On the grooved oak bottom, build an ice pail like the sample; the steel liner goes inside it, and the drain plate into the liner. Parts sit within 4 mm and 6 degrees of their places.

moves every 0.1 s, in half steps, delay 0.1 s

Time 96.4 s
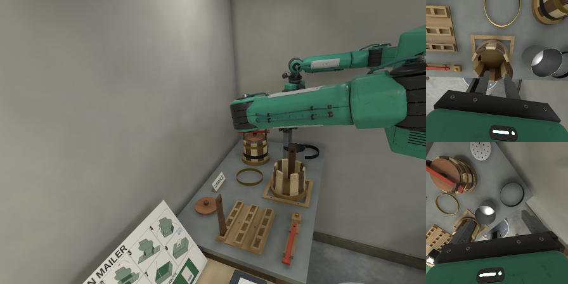C526 R601609565500600500586500552110e691551541 L568629490501600501565499576034e513559410

L397502407497552501500
L397502407497552501500
L399502408500550500500
L397500407500550500500e461476388
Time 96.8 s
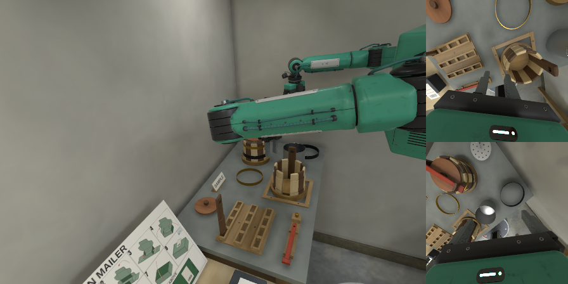C526 R601609565501600500586499551110e691551541 L548630473500600500587500550034e503555392

L395502406500550500500e470476391
L395502406500552500500e478478390
L399502408498552499500e486478396
L399500408498552499500
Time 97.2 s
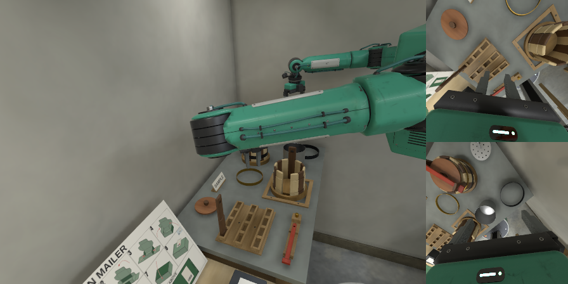C526 R601609565501600500586499551110e691551541 L524630453500600501599500513034e496550366

L398500410500550500500
L401502409500550500500
L403502412500550500500
L426512433499538502500
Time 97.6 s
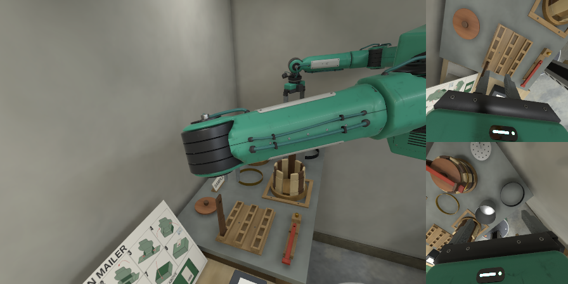C526 R600609565501600500586499551110e691551541 L501631433501600501597500474034e496547343

L461524462499522502500e504500479
L486520484500510500500
L497506496
L502500501
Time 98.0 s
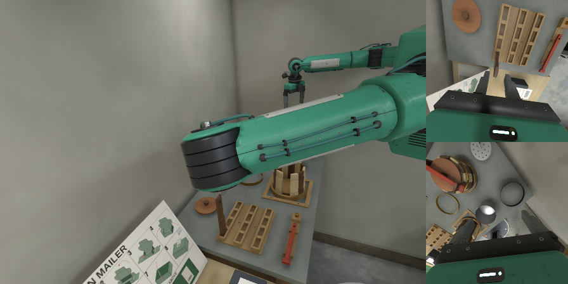C526 R600609565501600500586499551110e691551541 L490635423501600501590500456034e497546335

hold
hold
hold
hold
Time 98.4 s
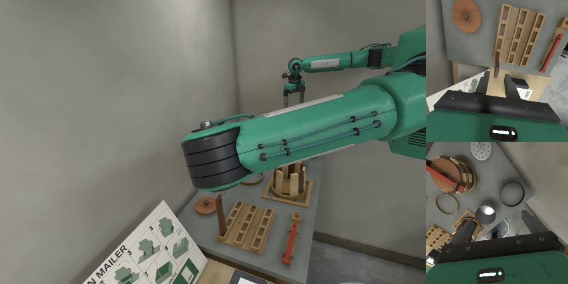C526 R600609565501600500586499552110e691551541 L490635423500600501590500456034e497546335

hold
hold
L504498500
hold
hold
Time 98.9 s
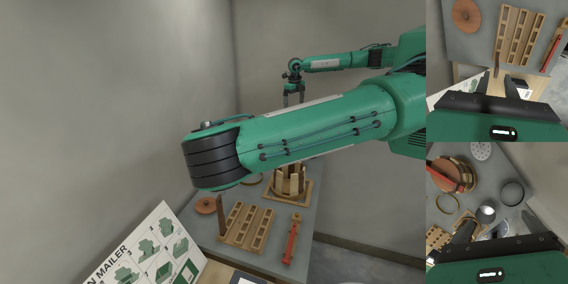C526 R600609565501600500586499551110e691551541 L490635423500600501590500456034e497546335

L503518499
L503538499
L501544498
L501540498500502500466
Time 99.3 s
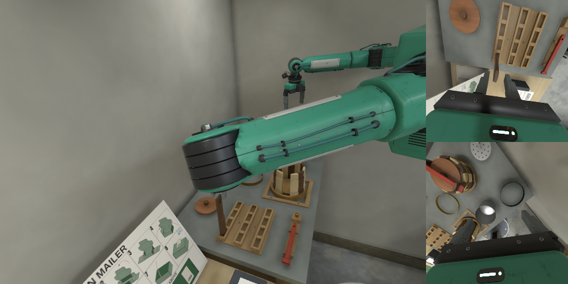C526 R600609565501600500586499551110e691551541 L490641423501600501590500456034e497548336

L501522498
hold
hold
L504494497
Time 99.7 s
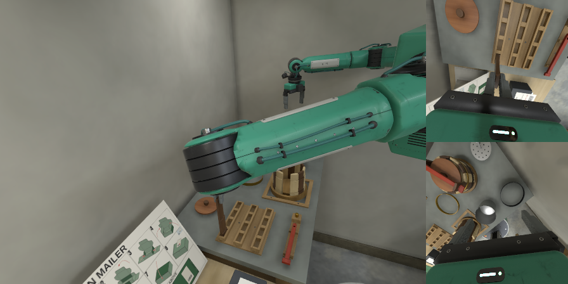C526 R600609565501600500586499552110e691551541 L490645423501600501589500455010e497551338

L503472499
L504446500500500500500
L517420506500508500500e497468496
L534408517500518500500
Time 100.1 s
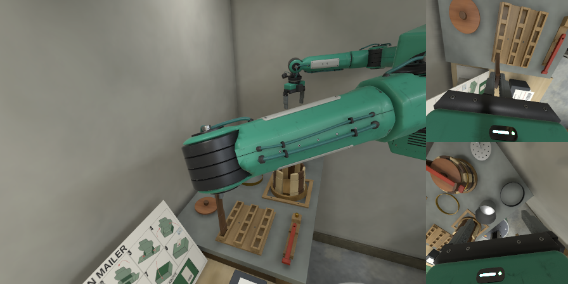C526 R600609565501600500586499551110e691551541 L491637423500600501589500454010e497548336

L564436537500538500500
L593478556500554500500
L605502567499562502500
L608510566500564500500e493510593
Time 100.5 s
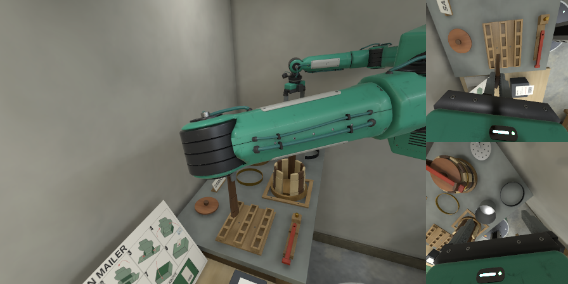C526 R601609565501600500586499551110e691551541 L506627433500600501570501428010e496544341

L607514563500562500500e497508595
L606512561500562500500e503514600
L607512559500562500500e509514606
L608512562501564498500e516516609
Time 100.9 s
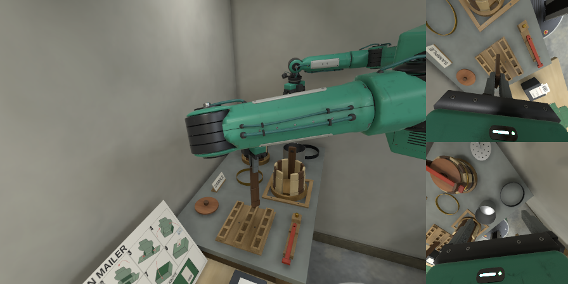C526 R600609565501600500586499552110e691551541 L530630447500600500527500404010e495547362

L605512563501562498500e522512610
L605512563500562500500e530514612
L601512561500560500500e539516609
L595514555500556500500
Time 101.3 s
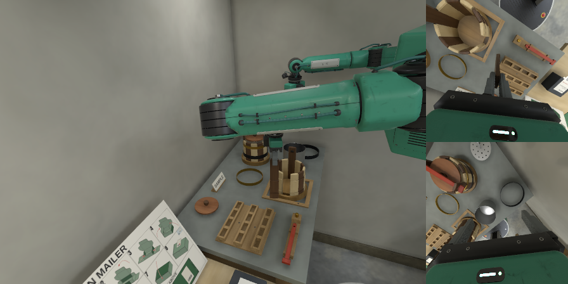C526 R600609565501600500586499551110e691551541 L554633462500600500479500402010e500549386

L562520536502538501500
L529524515503518499500
L509518500501506498500
L502508496
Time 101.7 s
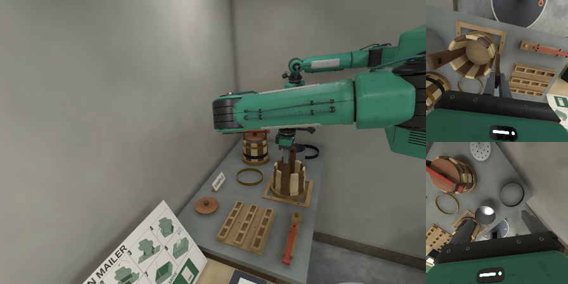C526 R601609565500600500586500551110e691551541 L566638469500600500456501410010e507553401

L499500497500500500500
hold
hold
hold
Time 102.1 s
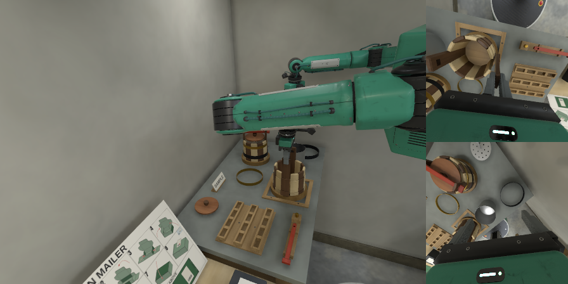C526 R601609565501600500586499552110e691551541 L566638469500600500456500410010e507554402

hold
L496498494
L496498494
hold
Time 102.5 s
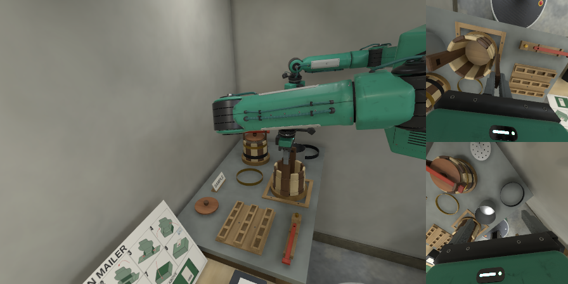C526 R601609565501600500586499551110e691551541 L565638469500600500456500410010e507554401

hold
L505500507500502500500
L510500516501502498500
L510500516
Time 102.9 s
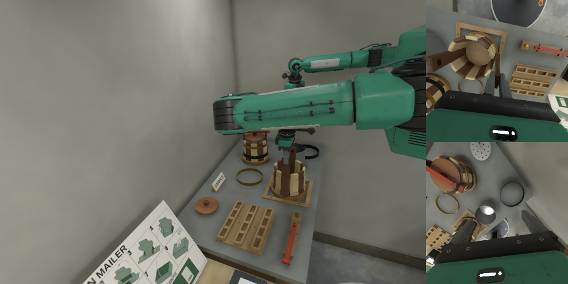C526 R601609565501600500586499551110e691551541 L566639470501600500455500411010e508554402

L507502513
L504506505502500501500
L503512499
L500516496
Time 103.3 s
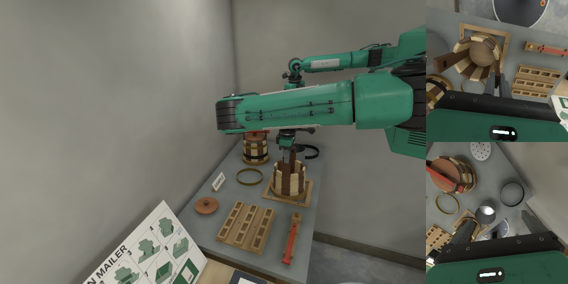C526 R601609565501600500586500551110e691551541 L567640473501600501455501411010e509555405

L500518496
L500516496
L497512496
L497506496
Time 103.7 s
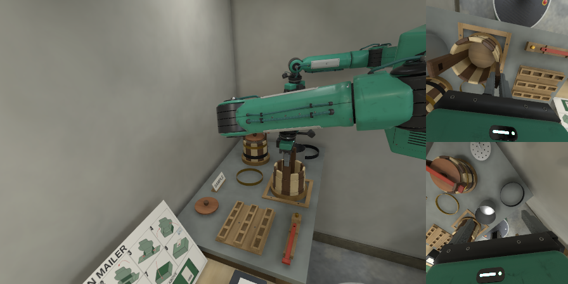C526 R601609565501600500586500551110e691551541 L568644473501600502455502411010e510557405

hold
hold
L500500496499500502524
hold
hold
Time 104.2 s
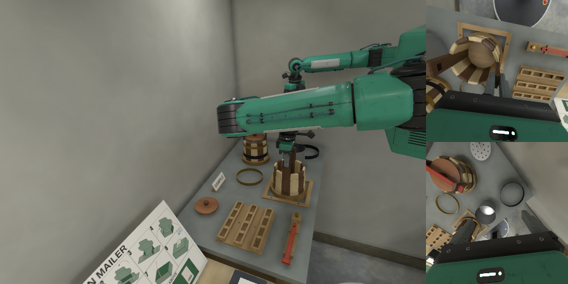C526 R601609565500600500586500551110e691551541 L567644473501600502455502411011e510558405

hold
R501512498500502500492 L502484496500498500500
R504538500500508500500 L505462496500494500500
R507570504500516500482 L518446496500478500500
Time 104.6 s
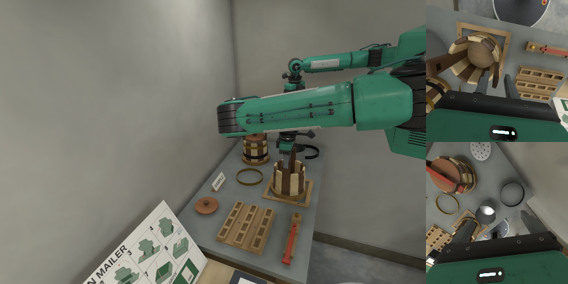C526 R601610565501600500586500551102e691551541 L567643473501600501455501411034e510557405

R512602508500522500500 L539438493500450500500
R513624509502524501483 L556438491500428500496
R513626509502526501500 L564444490500420500500
R513628509502528501483 L564448488500418500497e517494529
